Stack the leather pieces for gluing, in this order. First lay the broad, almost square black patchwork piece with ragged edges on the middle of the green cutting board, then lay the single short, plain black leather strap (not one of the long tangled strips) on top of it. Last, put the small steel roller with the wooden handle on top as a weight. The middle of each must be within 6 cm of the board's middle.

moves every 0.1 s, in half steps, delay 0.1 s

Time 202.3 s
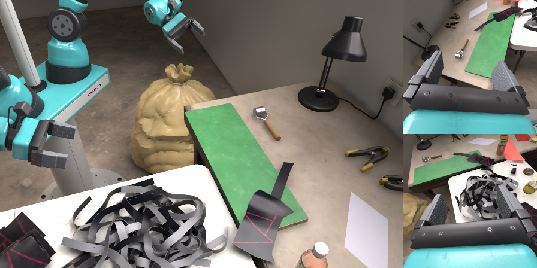C543 R426640390594534510513493401094 L495641527570529434429543444094

hold
R513504500501502502500
R533512499503504505500
R556522500506506511500
R577530501507510514500
R592536500508514516500
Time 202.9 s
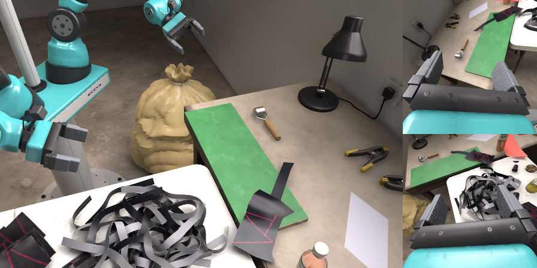C543 R435644389592539508510497401094 L495641527570529434429543444094

R594536499507514519500
R597536500507516519500
R597536500508518516500
R596538498508518516500
R596536498508518516500
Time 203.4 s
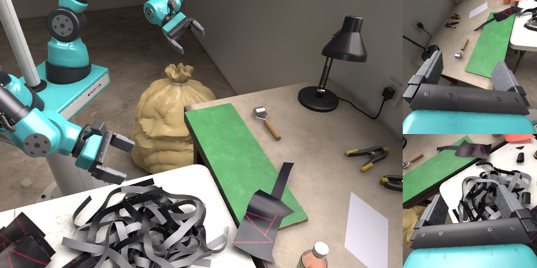C543 R461654389585553498495505400094 L495641527570529434429543444094

R594536499506520515500
R598538499506520515500
R596536498506520515500
R598536499506522515500
R593534497505524513500
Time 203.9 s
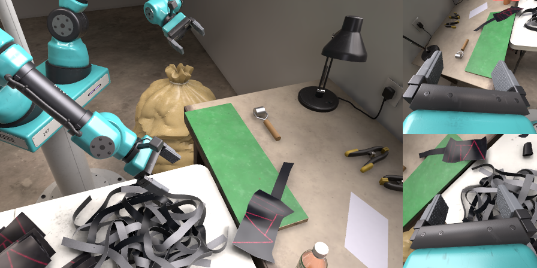C543 R485663388576564489478509403094 L495641527570529434429543444094

R599534496505524513500
R597532495504524512500
R597536495504524512500
R597534497501524511500
R595536496500526509500
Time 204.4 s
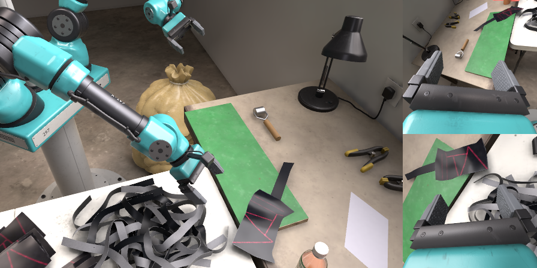C543 R513674387562574475454509412094 L495641527570529434429543444094

R597536497498526510500
R597536495497526508500
R590532496497524506500
R584530497494522505500
R565522496493518504500
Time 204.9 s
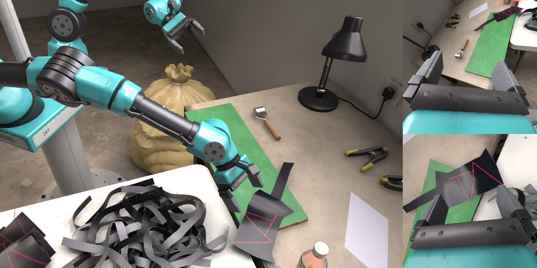C543 R539683386548578461434503425094 L495641527570529434429543444094

R544516498494514501500
R526508498
hold
R503500496
R499500498500500500500
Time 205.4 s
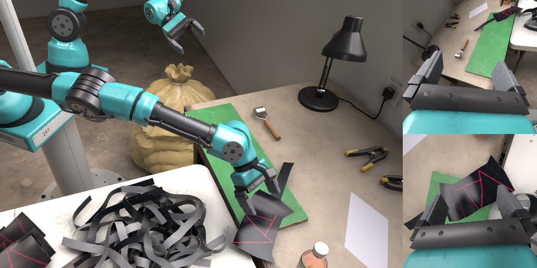C543 R547686386544578455428500430094 L495641527570529434429543444094

hold
R504508495499502498500
R512524492495502496500
R517542489492504493500
R519552485491506491500
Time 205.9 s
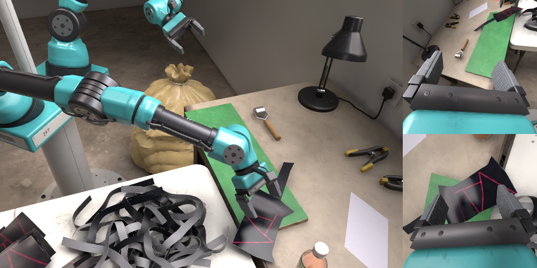C543 R549690384545576453427500431094 L495641527570529434429543444094

R517558489492504493500
R512554492495502494500
R507544496
R504536498497502499500
R503522501
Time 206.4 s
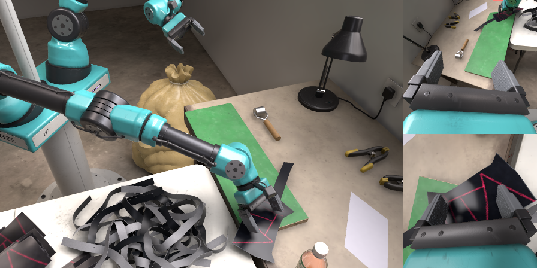C543 R552704382547571448426500433094 L495641527570529434429543444094

hold
hold
R498516501
R498516501501498502490
R498516501501498502490
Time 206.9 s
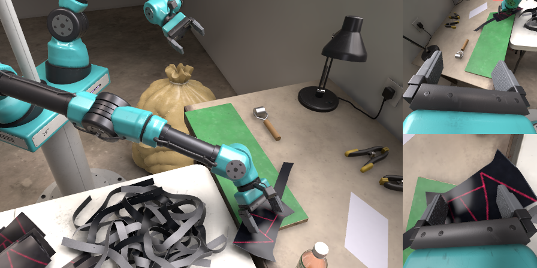C543 R552704382547570446425500434094 L495641527570529434429543444094

R498516501501500502490
R498516501501500502490
R498516501501500502490
R498516501501500502490
R498516501501500502490
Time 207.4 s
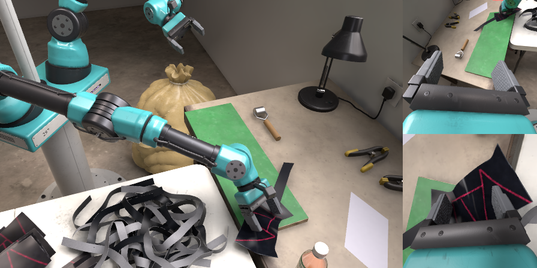C543 R552704382547570447425500434073 L495641527570529434429543444094

R498516501501500502490
R498516501501500502490
R496518502501500502490
R496518502501500502490
R498518501501500502490
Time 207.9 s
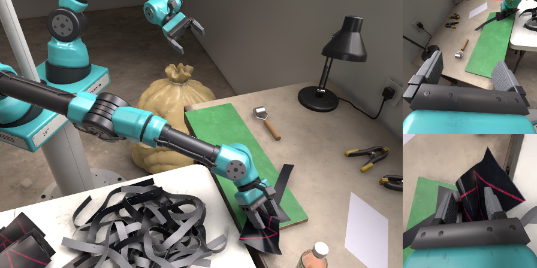C543 R552704382547570446425500434051 L495641527570529434429543444094

R498518501501500502490
R496518502501500502490
R496518502501500502490
R498518501501500502490
R498518501501500502490
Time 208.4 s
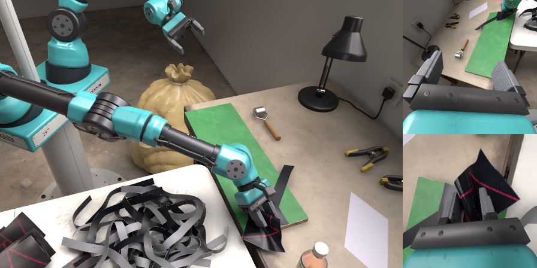C543 R552704382547570446425500434031 L495641527570529434429543444094

R498518501502498504495
hold
R496518500501500502500
R496514500
R496496500
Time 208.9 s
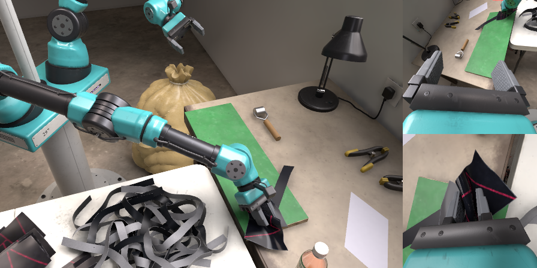C543 R553704382547570447425500433024 L495641527570529434429543444094

R496472502503500501503
R498442505
R497422513
R496414518
R494416519
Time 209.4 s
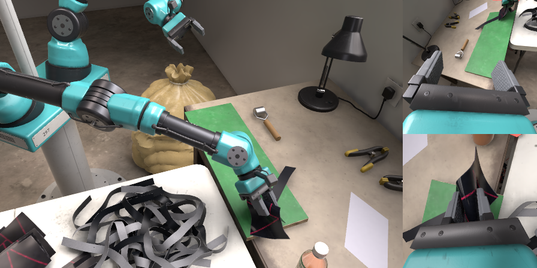C543 R552691384547571447425500433027 L495641527570529434429543444094

R495432516
R497456511
R498478505
hold
hold
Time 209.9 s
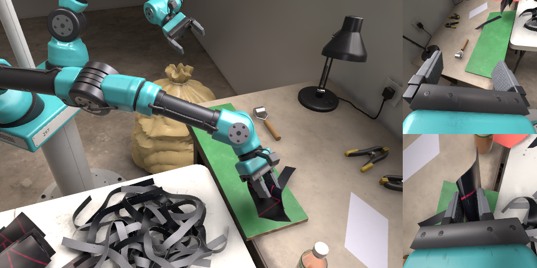C543 R551678387547571447425500433027 L495641527570529434429543444094

R495500521501496502500
R488500547502490504500
R483498572503484505500
R479500585505482506500
R476500593506480508500
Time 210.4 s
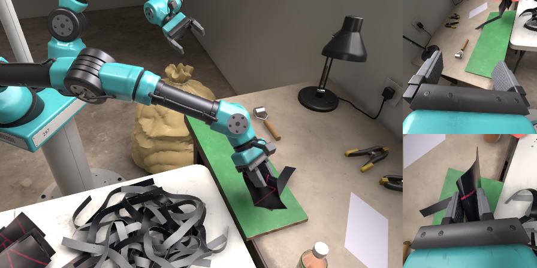C543 R548678398549573453432499427027 L495641527570529434429543444094

R474500599506478508500
R472500602506478508500
R473500600506478508500
R474502599506478511500
R474502599506478511503
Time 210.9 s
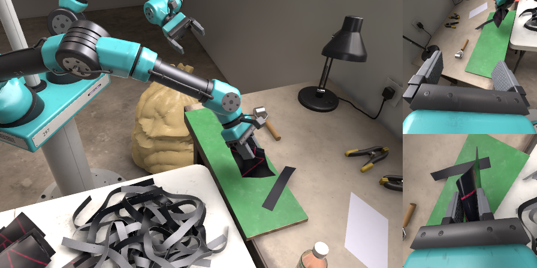C543 R542678425552579467448499415027 L495641527570529434429543444094

R476516593506480508500
R480532580505482506503
R493552560
R505562536501496502505
R507560519
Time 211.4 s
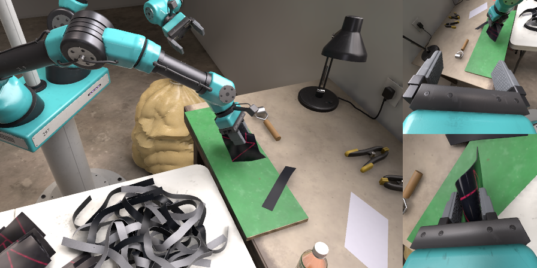C543 R538686446551583478460500408039 L495641527570529434429543444094

R506552511500500500504
R502540504
R501532502500500500540
R500520500
hold
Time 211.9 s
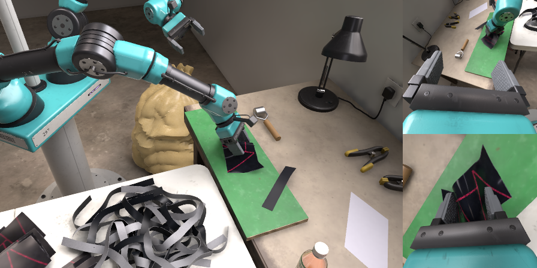C543 R539697448551583478460500408053 L495641527570529434429543444094

hold
hold
hold
hold
hold
R498478501
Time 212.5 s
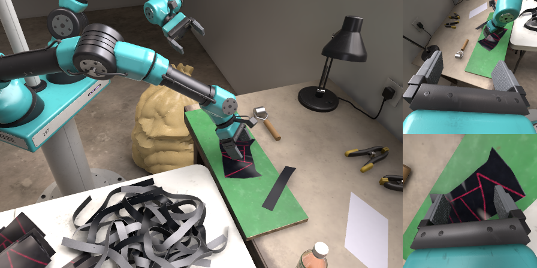C543 R539698448551583478460500408084 L495641527570529434429543444094

R498454496499500498500
R510438479499502494500
R525440458497504490500
R545460434494506488500
R556490421493508486500
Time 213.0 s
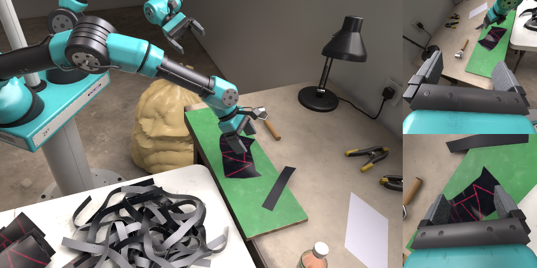C543 R543685442555580475459500409084 L495641527570529434429543444094

R561504414493508486500
R562502416492508484500
R561504417492508484500
R556502426493506486500
R542502442496504488500
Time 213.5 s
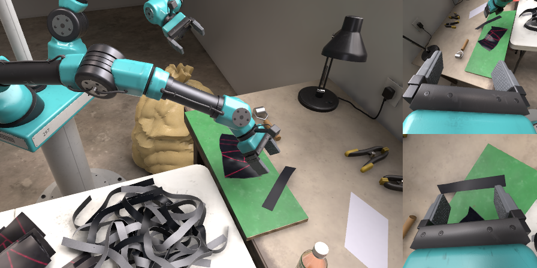C543 R558685419563570465452500412084 L495641527570529434429543444094

R529502460497502490500
R516500478497502495500
hold
hold
hold
R505516497499500498500
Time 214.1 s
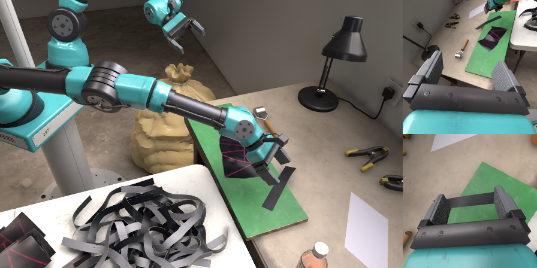C543 R563685412565566463450500413084 L495641527570529434429543444094

R511534494498500496500
R513554491496502497500
R513558491496502497500
R510562493
R506552495499500498500
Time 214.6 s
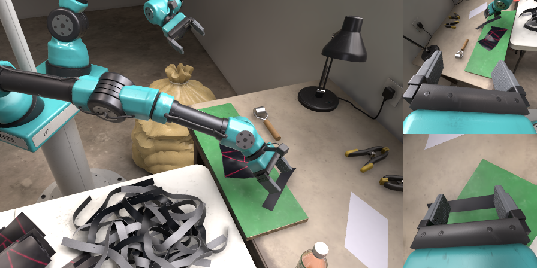C543 R566696410566564461450499414084 L495641527570529434429543444094

R504542498499500498500
R502528499
R500516500
R498516501500500500490
R498516501501500502490
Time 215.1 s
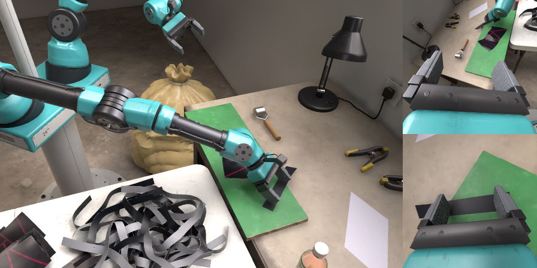C543 R567703409567562461450500414084 L495641527570529434429543444094

R498516501499500503490
R498516501499500503490
R498516501501500502490
R496516497501500502490
R497516499499500503490
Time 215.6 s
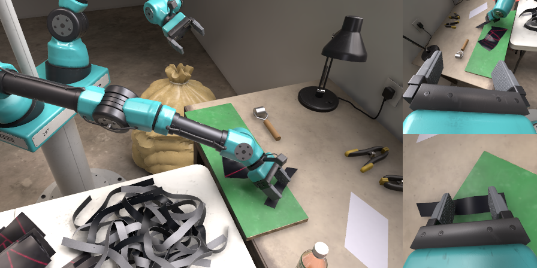C543 R567703410568562461450500414063 L495641527570529434429543444094

R496516502499500503490
R496516502502500504490
R497516499502500504490
R497516499499500503490
R497516499499500503490
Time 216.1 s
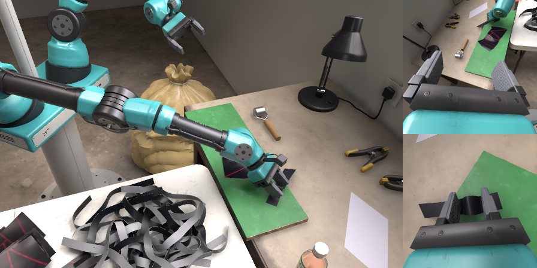C543 R567703410568562461450500414039 L495641527570529434429543444094

R497516499501500502490
R496516500501500502492
hold
hold
R497506499500500504503
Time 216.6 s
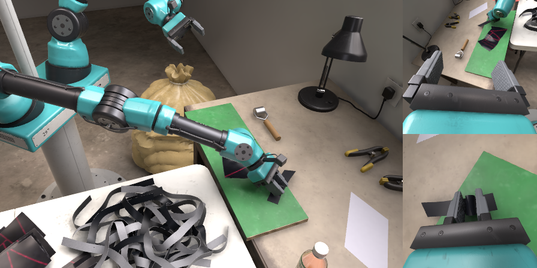C543 R567703410568562461450500414023 L495641527570529434429543444094

R497488499
R496462502501500502500
R496434505
R495418507
R492412511
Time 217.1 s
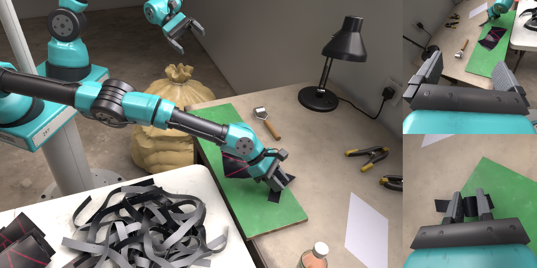C543 R566696410567563461450500414026 L495641527570529434429543444094

R489412513
R489416513
R492430511
R493450508
R496472505
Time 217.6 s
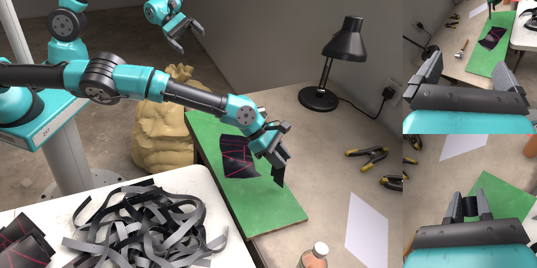C543 R564674413567563461450500414026 L495641527570529434429543444094

hold
R500498500
hold
hold
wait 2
R489500517501494502500
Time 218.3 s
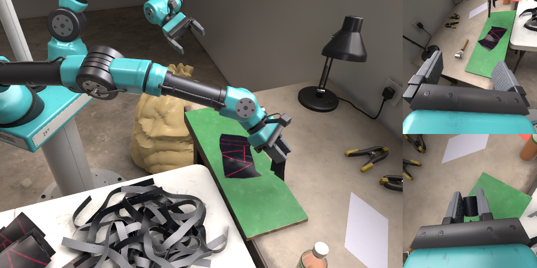C543 R564670413567563461450500414026 L495641527570529434429543444094

R476500537502486504500
R464496557502476504500
R453500569501470506500
R447498577502468508500
R446500579503466510500
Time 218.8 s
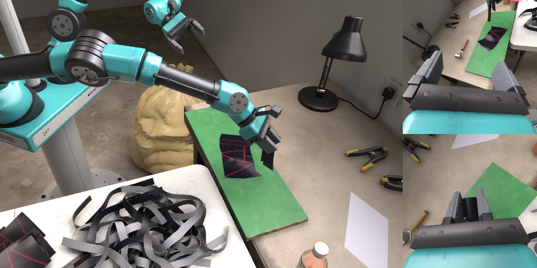C543 R557670425570565472464499407026 L495641527570529434429543444094

R446498582503466510500
R445500580503466510500
R448512574502466508500
R453528558502470508503
R472550524503482505500
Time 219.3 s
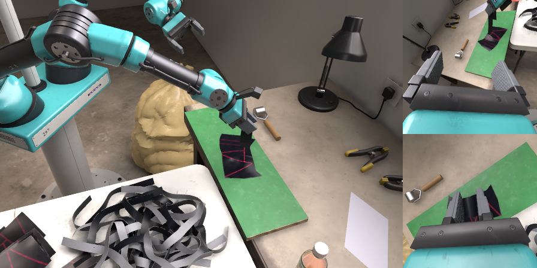C543 R544670445570571493491499400026 L495641527570529434429543444094

R493566486501494502500
R501570468500498500497
R502560465500500500490
R501556463500500500505
R501554468
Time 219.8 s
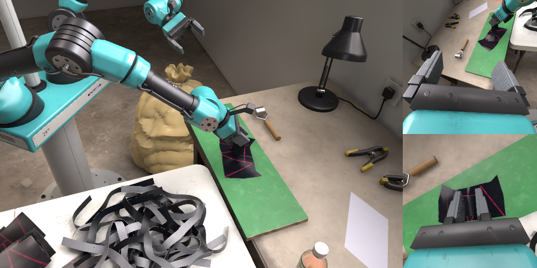C543 R539686445568573502502500400019 L495641527570529434429543444094

R500548478
R501538488500500500540
R500522496500500500540
R500506500500500500540
R500500500500500500532
